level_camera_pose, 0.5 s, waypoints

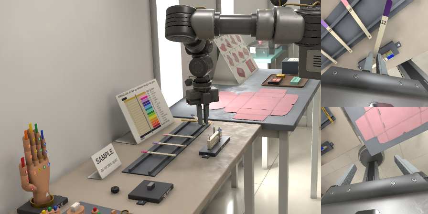R 456 368 2036, 0 100 0, 61 0 79, 110. L 125 574 1780, 0 100 0, 95 0 30, 11. Camera 665, -2 28 96, 100 6 0
R614592759500600500561500579110 L531644695500600500595500530011

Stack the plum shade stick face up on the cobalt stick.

L535643674500600500593500464000
